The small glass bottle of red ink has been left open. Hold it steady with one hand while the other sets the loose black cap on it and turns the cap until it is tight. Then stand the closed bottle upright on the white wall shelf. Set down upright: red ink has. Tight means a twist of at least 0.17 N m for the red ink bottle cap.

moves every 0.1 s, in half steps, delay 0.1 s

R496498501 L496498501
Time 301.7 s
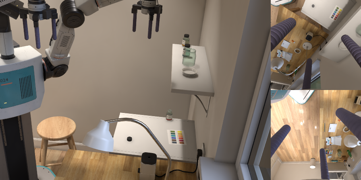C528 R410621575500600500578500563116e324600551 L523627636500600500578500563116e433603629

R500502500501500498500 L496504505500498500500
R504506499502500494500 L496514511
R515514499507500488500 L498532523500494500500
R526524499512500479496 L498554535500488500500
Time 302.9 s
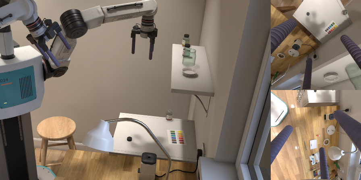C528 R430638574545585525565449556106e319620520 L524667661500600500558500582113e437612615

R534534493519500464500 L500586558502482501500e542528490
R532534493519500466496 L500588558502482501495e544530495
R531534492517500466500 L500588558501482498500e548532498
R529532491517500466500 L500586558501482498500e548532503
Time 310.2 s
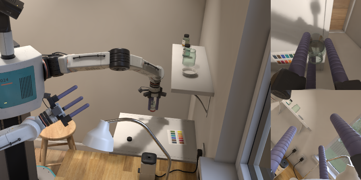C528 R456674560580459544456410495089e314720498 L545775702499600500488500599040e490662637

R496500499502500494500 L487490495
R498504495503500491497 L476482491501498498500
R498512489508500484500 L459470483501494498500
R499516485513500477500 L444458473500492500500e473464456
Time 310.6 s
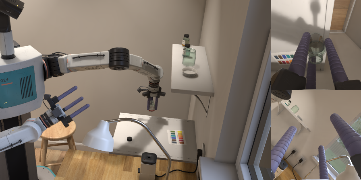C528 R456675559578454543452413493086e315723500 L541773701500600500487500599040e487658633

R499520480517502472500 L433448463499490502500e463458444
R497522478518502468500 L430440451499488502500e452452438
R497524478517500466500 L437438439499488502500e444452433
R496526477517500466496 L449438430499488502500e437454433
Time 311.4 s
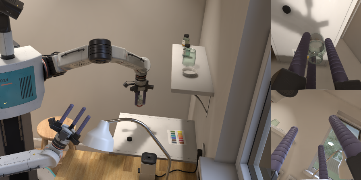C528 R456685549549417527420445476082e328743514 L521750676501600500471500596040e466640609

R491528473519502466500 L489444409499490502500e432478454
R489526472519500466500 L489444409499490502500e431480460
R487528472517500466500 L489444409500490500500e432484465
R486526474515500469500 L490448416500490500500
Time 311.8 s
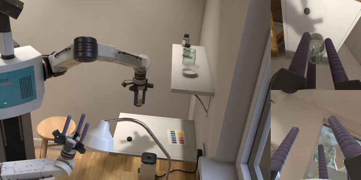C528 R454693543524404513409474469078e342753530 L519737653500600500462500593040e446634596

R490514486511500483500 L493468449e466474500
R495504496505500493500 L495488483497498501500e493464525
Le503462537
R497496503 Le502462537
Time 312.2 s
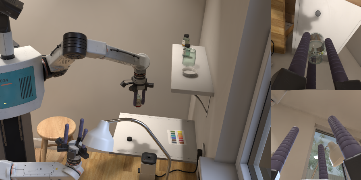C528 R453697540512401507406486468078e347755535 L518732644500600500459500591040e441627599

Le502464537
Le501466539
Le503468539
Le502470541
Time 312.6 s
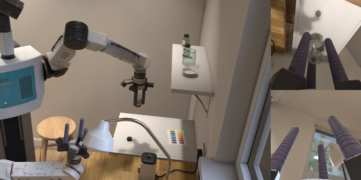C528 R453697540512401507406486468078e347755535 L518732644500600500459500591040e441620606

Le504472542
Le504474542
Le506476543
Le506478543
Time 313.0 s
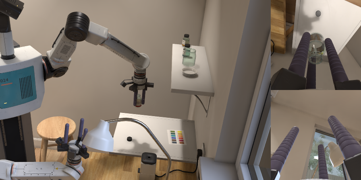C528 R453696540512401507406486468078e347755535 L518732644500600500459500591040e441612618

R495500496501500496497 L495488485500498500500e496482528
R492512487507500486500 L491466450501494498500e472490494
R488518481511500481500 L487450419501492498500e455498467
R489516483510502484500 L482444408500492500500
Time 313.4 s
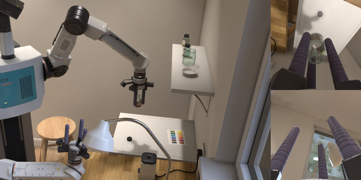C528 R453698538506400504406493468075e351755540 L518727637501600500456500590040e435609618

R493508491506502489500 L480444410499490502500e457496478
R496502499 L477446411499490502500
L474448414497490501500
R496498501 L468448412498490499500
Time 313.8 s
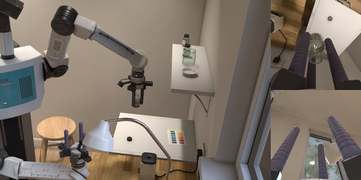C528 R452700536500400500405500468075e354755543 L514716617500600501450500586040e423608613

L464450410500488500500
L459452413499488502500e465498496
L456454416497490501500e475484521
L450456420497488501500e475480527
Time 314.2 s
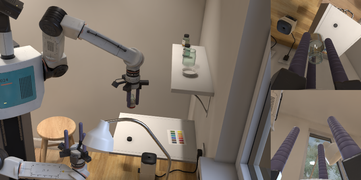C528 R452701536500400500405500469075e354756543 L506705597500600501442500582040e413607612

L446458421500488500500e481480529
L439460422500488500500e488480534
L434462425497488501500e491480537
L429466427497488501500e495482537
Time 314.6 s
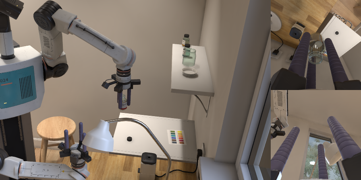C528 R452700536500400500405500468075e354755543 L494697579501600501435500576040e408602619

L425468430499488502500e497488526
L425470432499490502500e499492519
L423472430499490502500e508492520
L423474430500490500500e517494517
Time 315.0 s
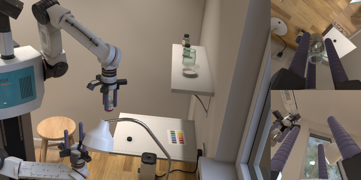C528 R452700536500400500405500468075e354756543 L481691565500600501429500571040e406600624

L427478431498490499500e514500503
L428484434497490501500e518502496
L430492436499488502500e523504489
L433506439499488502500e524508481
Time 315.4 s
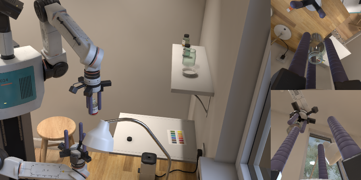C528 R452700536500400500405500468075e354755543 L463687547500600501423500564040e408599626

L443522447500490500500e514514473
L459540462498494499500e507516469
L474556478e520512475
L488562491e530510481
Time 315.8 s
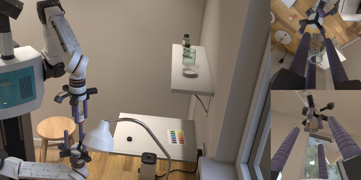C528 R452700536500400500405500468075e354756543 L452694537501600501419500559040e411601621

L496558501
L497540503
L497522503
L497508501
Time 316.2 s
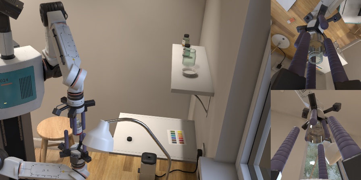C528 R452700536500400500405500468075e354755543 L452705536500600500419500559040e413603619

hold
hold
R499498502500500500460
R497498501500500500460
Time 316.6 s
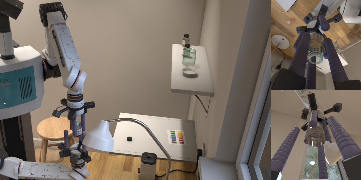C528 R452700536500400500405500468075e354755543 L452706536500600500419500559040e413603619

R497496503500500500460
hold
R497498501500500500460
R497498501500500500490
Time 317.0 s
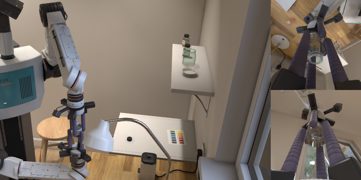C528 R452700536500400500405500468042e354756543 L451706536500600500420500559040e413603619

R497498501500500500490
R497498501500500500490
hold
hold
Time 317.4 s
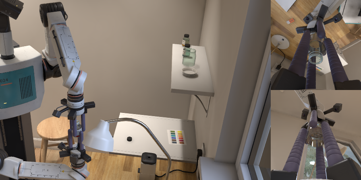C528 R452700536500400500405500468041e354755543 L451706536500600500419500559040e413603618

hold
hold
L499498502500500500523
hold
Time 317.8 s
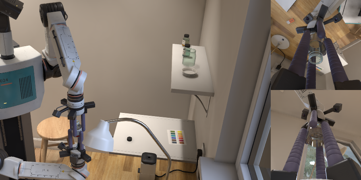C528 R452700536500400500405500468041e354755543 L452706536500600500419500559040e413603618

hold
hold
hold
hold
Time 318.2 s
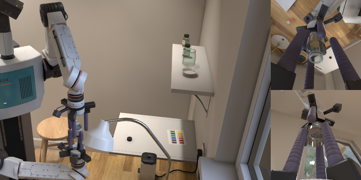C528 R452700536500400500405500468041e354756543 L452706536500600500419500559063e413603618

L497494501
L497482501
L497464501
L497440501
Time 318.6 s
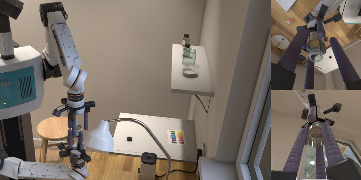C528 R452700536500400500405500468041e354756543 L452703536500600500419500559063e413602620

L506422506500498500500
L525418518
R499498502 L549434530500498500500
L573466544500498500500
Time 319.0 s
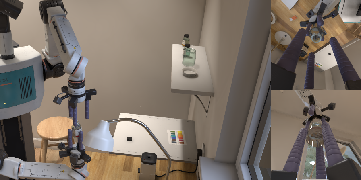C528 R451700536500400500405500468041e354756543 L455687538500600500419500559063e414600626

L588496551500496500500e553502519
L592516552
L590526552500498500503
L586530550501498498500
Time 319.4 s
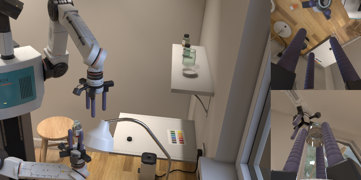C528 R452701536500400500405500468041e354756543 L472687548500600500418500557063e422600630

L584534550501496498500
L582536551501496498500e553514506
L576544555501496498500e553514511
L565550560501496498500
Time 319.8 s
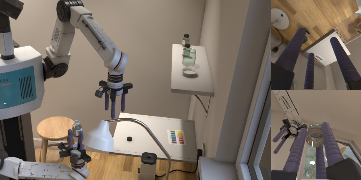C528 R452700536500400500405500468041e354756543 L492695559500600500416499555066e433602633

L555556565501496498500
L543562569
L535566572499496497500
L528568574e534510523
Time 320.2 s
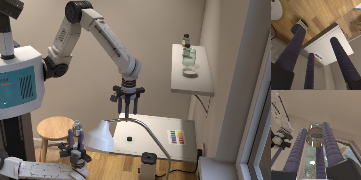C528 R452700536500400500405500468041e354756543 L506710576500600500415500552066e442604639

L520568573500496500500e534512523
L514570573e531514520
L509572574501498498500e530514517
L507572575501498498500e530514517
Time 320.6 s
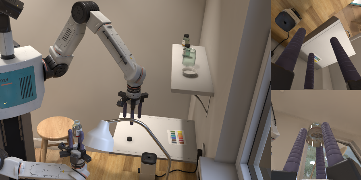C528 R452701536500400500405500468041e354756543 L511726592499600500413500550066e449606645

L502570575501496498500e532516516
L500572577
L500572577500498500503
L501574575500496500500
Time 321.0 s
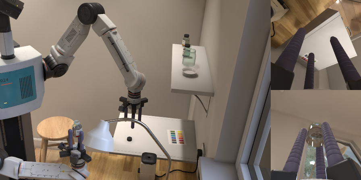C528 R452700536500400500405500468041e354756543 L512743609500600500413500548066e456609651

L499574574
L499572574501498498500
L499572574501496498500e544534520
L498572576e547540523
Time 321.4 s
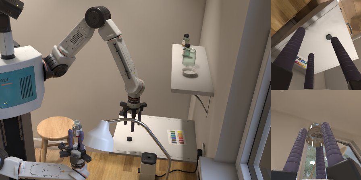C528 R452700536500400500405500468041e354756543 L512760626500600500411500546069e464616655

L499570574500498500500
L500564566500498500500
L498550552501498498500
L498532535501498498500
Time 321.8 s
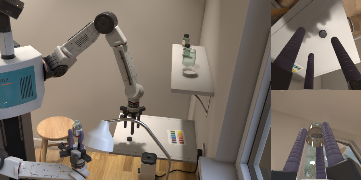C528 R452700536500400500405500468041e354756543 L512775641499600500410499545069e473624660

L497516520
hold
L497498503
hold
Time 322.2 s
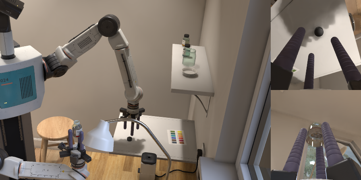C528 R452700536500400500405500468041e354756543 L512779645500600500410500544069e474625661

hold
L496508501500500500497
L493522502500500500488
L492538505
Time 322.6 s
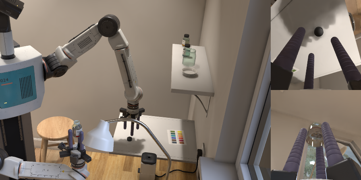C528 R452700536500400500405500468041e354756543 L511781645500600500410500544064e475627660

L489550507501500498494
L490548505
L493538502498500499497
L496530501
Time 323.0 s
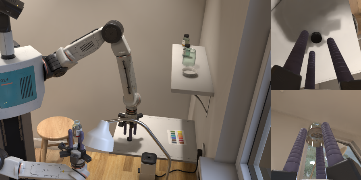C528 R452701536500400500405500468041e354756543 L510791646500600500410500544048e481635657

L497522501
L497510501501500498500
hold
L498496499
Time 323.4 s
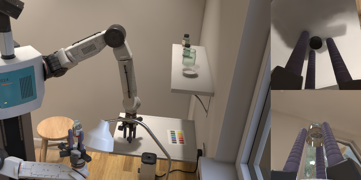C528 R452700536500400500405500468041e354756543 L509796646500600500410500544048e482637656

L498498499500500500460
L497498501500500500460
L497498501500500500460
L498496499500500500460
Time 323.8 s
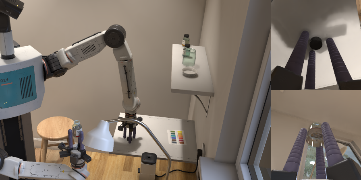C528 R452701536500400500405500468041e354756543 L509796646500600500410500544037e482637656

L498496499500500500471
hold
hold
L497490501
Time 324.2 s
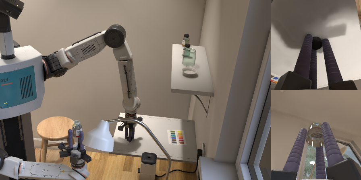C528 R452700536500400500405500468041e354756543 L509796646500600500410500544029e482637656

L498478499
L498462493
L497450486e477466504
L499446474e475466499
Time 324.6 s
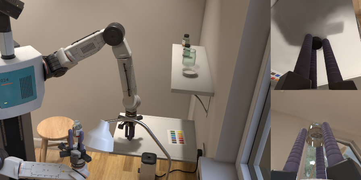C528 R452700536500400500405500468041e354756543 L510790645500600500410500544028e479632657

L498452470e477472492
L497466473
L498480482
L498490493
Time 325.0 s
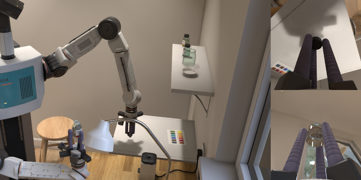C528 R452700536500400500405500468041e354756543 L510781639500600500410500544028e474626655

L498494499
hold
hold
L496490492
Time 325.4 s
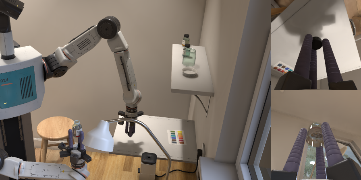C528 R452700536500400500405500468041e354756543 L510781638500600500410500544028e474626655

L498478482
L498460465
L497442450
L497428439
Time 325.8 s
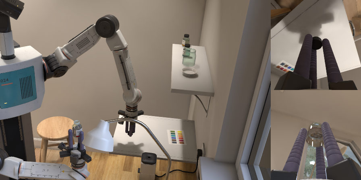C528 R452700536500400500405500468041e354756543 L510776634500600500410500544028e471623653

L497422433
L498420429e464468487
L498420429
L497420431
